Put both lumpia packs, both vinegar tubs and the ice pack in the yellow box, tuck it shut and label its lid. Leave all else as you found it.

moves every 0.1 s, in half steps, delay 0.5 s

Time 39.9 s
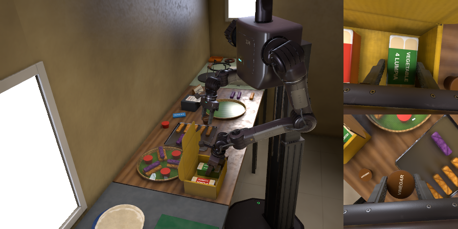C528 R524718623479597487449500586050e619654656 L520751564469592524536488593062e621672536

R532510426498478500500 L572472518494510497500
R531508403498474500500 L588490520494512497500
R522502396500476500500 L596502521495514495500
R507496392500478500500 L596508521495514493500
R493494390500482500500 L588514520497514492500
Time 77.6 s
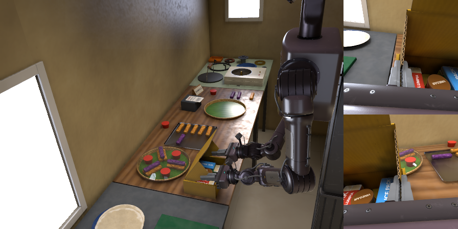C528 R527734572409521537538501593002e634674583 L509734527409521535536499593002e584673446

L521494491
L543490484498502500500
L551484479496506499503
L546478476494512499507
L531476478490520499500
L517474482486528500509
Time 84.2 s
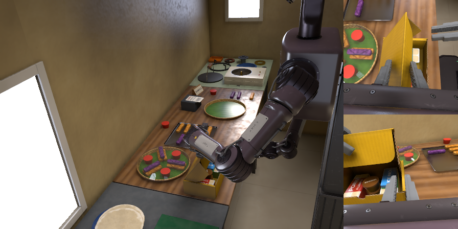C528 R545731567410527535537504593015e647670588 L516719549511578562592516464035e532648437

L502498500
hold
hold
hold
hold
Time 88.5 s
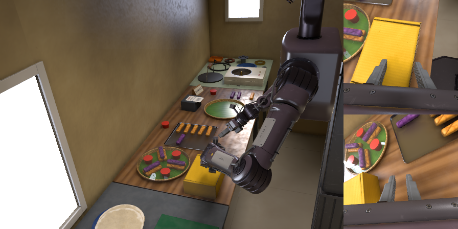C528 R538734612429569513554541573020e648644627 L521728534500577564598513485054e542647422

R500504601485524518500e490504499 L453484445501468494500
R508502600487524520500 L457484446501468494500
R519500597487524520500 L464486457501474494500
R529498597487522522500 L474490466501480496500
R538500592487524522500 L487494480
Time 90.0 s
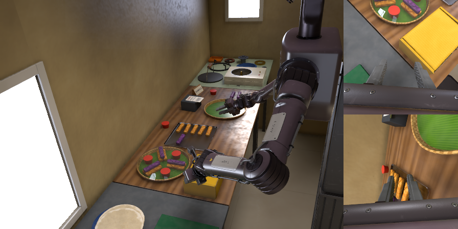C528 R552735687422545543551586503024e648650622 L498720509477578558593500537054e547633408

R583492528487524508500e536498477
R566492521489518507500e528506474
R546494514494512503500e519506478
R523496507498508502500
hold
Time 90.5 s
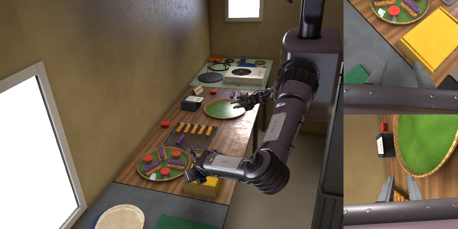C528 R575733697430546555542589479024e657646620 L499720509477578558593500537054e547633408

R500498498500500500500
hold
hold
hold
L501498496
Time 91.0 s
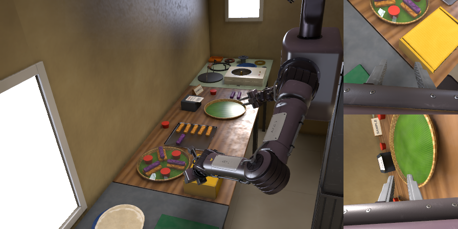C528 R588732702435547560534588468024e664647615 L499720509477578558593500537054e547633408

R501498496 L501500494
L501500496
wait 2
B501497502
B503489508
R502498500 B505478517
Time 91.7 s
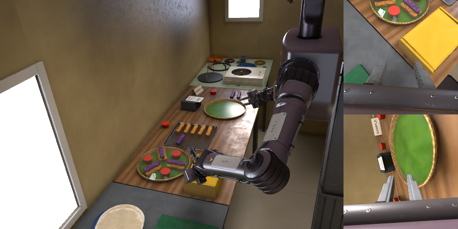C528 R588732702435547560534588468024e664647615 L498720508477578558593500537054e547633408

B508467526
B511457532
B513451537
B514447540
B515447541
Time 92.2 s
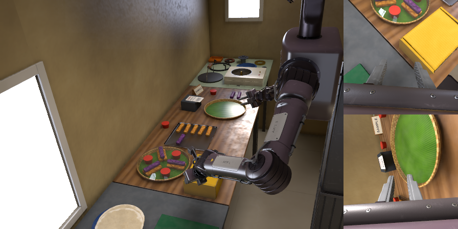C528 R584731705434547559535588469024e662647621 L499721509475578557592500539054e550633411

B514449540
B513453537
B511459532
B508468525
B505478516
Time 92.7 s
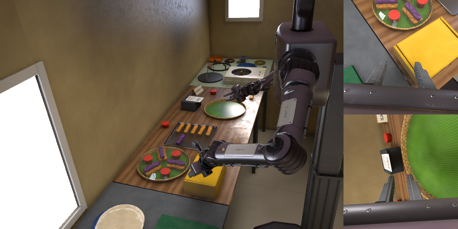C528 R559733727426547548539588474024e649647653 L503720521467579553585500552054e568633430

B502490508
hold
hold
hold
hold
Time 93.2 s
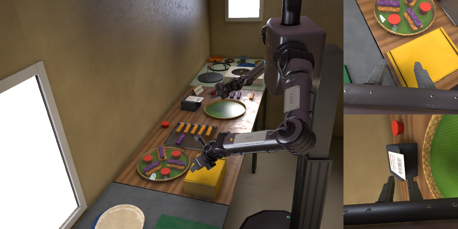C528 R537733740421547540542588478024e635646677 L505720529462579549579500561054e580633446

hold
hold
hold
hold
hold
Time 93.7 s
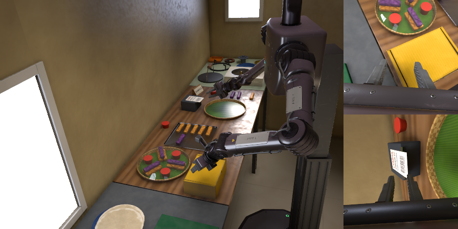C528 R537732739421547540542588479024e635646677 L505721528462578549579500562054e580633446

R492514503
R478534511
R472540514
R472536514
R472524512
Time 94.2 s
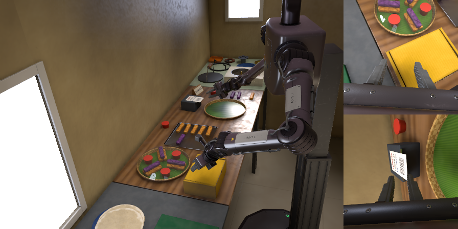C528 R537732740421547540542588479024e635646677 L505720529462578549579500562054e580633446

R472508510
R474500513
R476496513
R483488510
R492484503
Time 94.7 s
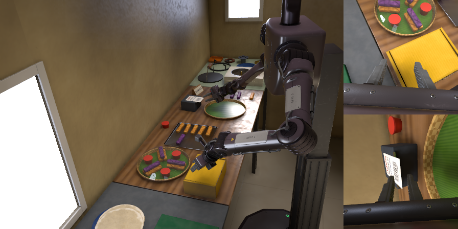C528 R530741743421547539542588479024e623654675 L505720529462578549579500562054e580633446

R498486500
hold
hold
R502498498500502500494
hold
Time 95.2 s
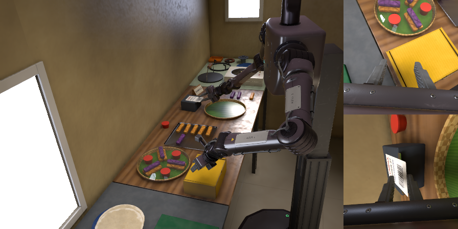C528 R523740746421547539542588479024e614655675 L505720529462578549579500562054e580633446

hold
hold
R502496498502500500494
hold
R502498498500500500496
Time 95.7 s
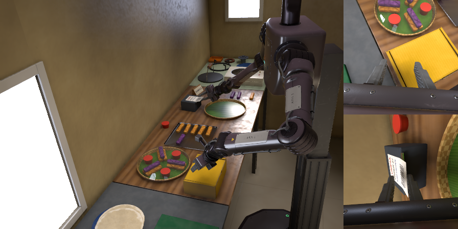C528 R523740746422547540542588478024e614655675 L505720529462578549579500562054e580633446

hold
R500498498500500502497
hold
hold
hold
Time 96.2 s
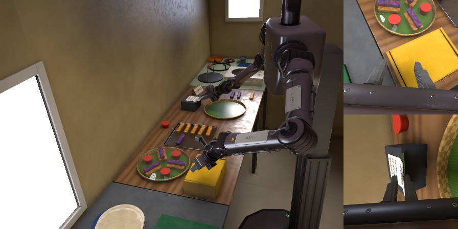C528 R524740746422547540542588479006e614655675 L505720529462578549579500562054e580633446

hold
hold
R500496500
hold
R500496500500500500500
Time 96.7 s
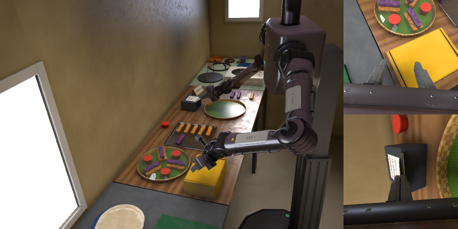C528 R524740746421547540541588479000e614655675 L505720529462578549579500562054e580633446

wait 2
R498480500 L502508498500500500492
R496464501 L503516496
R494456501 L503512496
R496454501
R494444501e527466526
R490436499500496500500e526462528 L502498498500500500492
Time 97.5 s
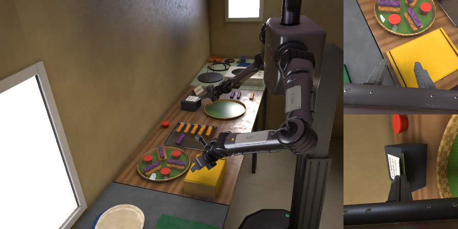C528 R524739746421547540542588479000e616654675 L505721529462578549579500562054e580633446

R488442472500488500500e532472515
R486454442500480500500e534480505 L502498498500500500492
R486474413502472500500e528482504
R484492395502466502500e519484507 L503500496500500500492
R485502387500464502500
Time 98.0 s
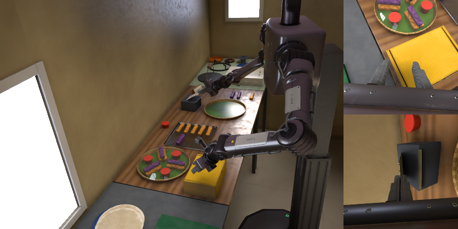C528 R521726747421547540542588479000e624646681 L505723528462578549579500562039e580634446

R488502385500462500500 L500498498500500500492
R488500385500462500500
R490500385500464500500 L502498500500500500494
R490500384500466500500e493490509
R492500386500466502500e489490509 L502500498500500500497
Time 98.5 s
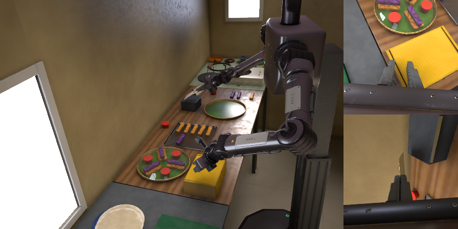C528 R517719727414546520545589490000e631641682 L505723528462579549579500562022e580634446

R493498388500468502500
R495496386500470500500
R495494388500472500500
R497494389500474500500
R499492389500476500500e486506502
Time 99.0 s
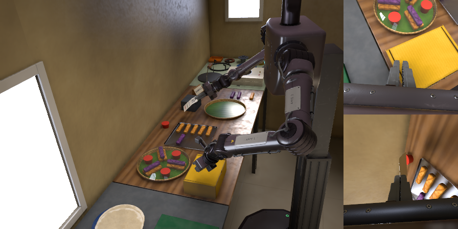C528 R513720695412547490546588506000e631638684 L505723528462579549579500561000e580634447

R499492389498478500500e484508500
R499492391500480500500
R501490389500480500500
R503490389500480498500
R503492391500480498500
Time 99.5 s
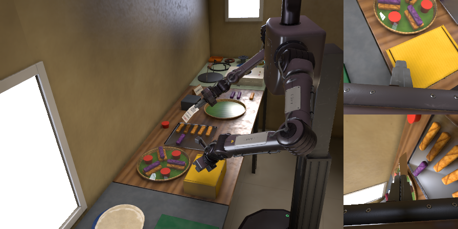C528 R511719664418546467543589518000e629639685 L505723528462579548579500561000e580634447

R503494391500480500500
R505494392500478500500
R505496390500478500500e469532480
R505498390498478500500e465534477
R507498392498478500500e464536471
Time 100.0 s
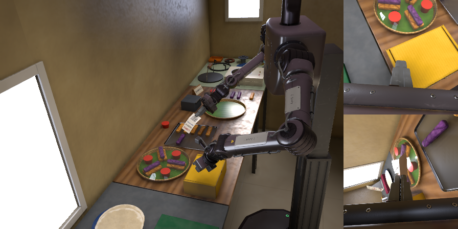C528 R511717633426547452539588526000e625645682 L505723528462579548579500561000e580634447

R509500392500476500500e462536467
R511502392500476500500e459534464 L502498500
R511504392500476500500
R513504393500476500500
R512506395500474500500
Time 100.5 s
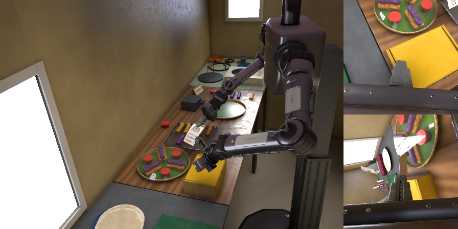C528 R511716603437547438533588533000e617654675 L505723528462579548579500561000e580634446

R514506401500474500500
R513506409502478500500
R512504429500484500500
R509502453500488500500
R505500476500492500500
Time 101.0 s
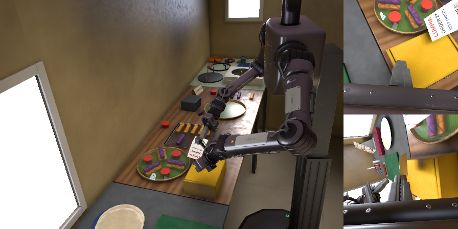C528 R514717572453547425525588540000e605663663 L505723528462579548579500561000e580634447

R505500495
hold
hold
hold
hold
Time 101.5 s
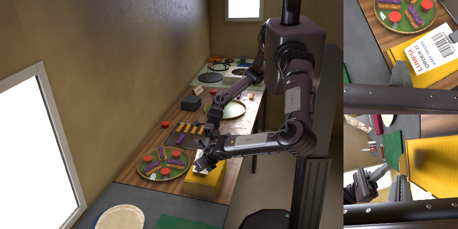C528 R516719553466547419518588544000e597667655 L505723528462579549579500561000e580634446

R501498504 L502498502
R503500506 L499498504
R503500505
hold
hold
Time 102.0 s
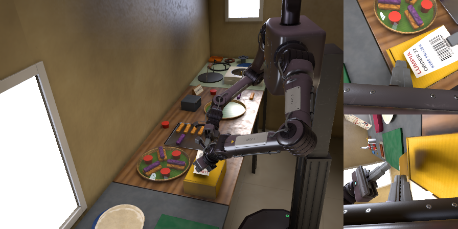C528 R516719552467547418517588544000e596667654 L505723528462579549579500561000e580634446

R504518503
R505538505 L503500505
R507544511 L510512516
R508538517 L514524528500498500500
R509534521e493498505 L517530537
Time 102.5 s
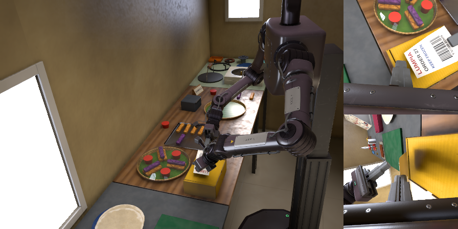C528 R516719552467547418517588544000e596667655 L505723528462579549579500561000e580634447

R511532522e493496505 L519532541
R507528519e496500499 L517532539
R508528515 L517532535
R507528511 L515526524
R507524509 L508522515
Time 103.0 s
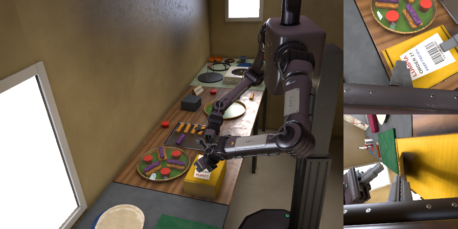C528 R517730555467547418517588544000e596668654 L507728533462579548578500562000e580639449

R503514506 L507522509
L505520509
L505518509
R502498500 L503518506
L503512505
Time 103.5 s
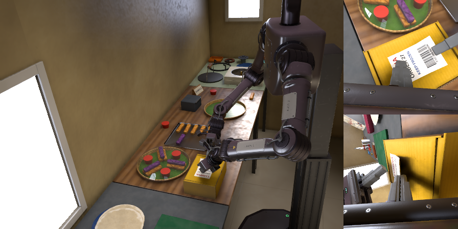C528 R519738559467547418517588544000e596668653 L510736541462579548578500562000e580646454

hold
hold
R502496498500498498513
R502494498
R500492498
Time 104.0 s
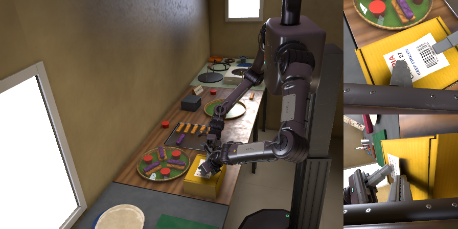C528 R519739559467547418517588544000e596668653 L511740543461579548578500562000e580649457

R501490496498500500500
hold
R503498505
R509496519
R515492536
